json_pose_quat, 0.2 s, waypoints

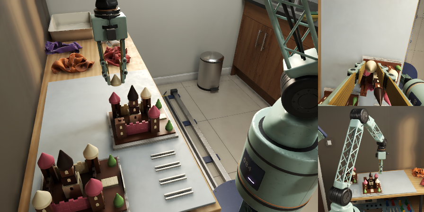R 577 -386 967, 0 8 -100, -100 0 0, 43. Base. Camera 646 480 1454, -23 -77 -60, -96 28 0
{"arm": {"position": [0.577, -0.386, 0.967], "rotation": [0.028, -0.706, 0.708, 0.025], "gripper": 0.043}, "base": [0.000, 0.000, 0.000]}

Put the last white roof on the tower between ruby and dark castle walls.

{"arm": {"position": [0.584, -0.329, 0.987], "rotation": [0.021, -0.705, 0.708, 0.021], "gripper": 0.040}}
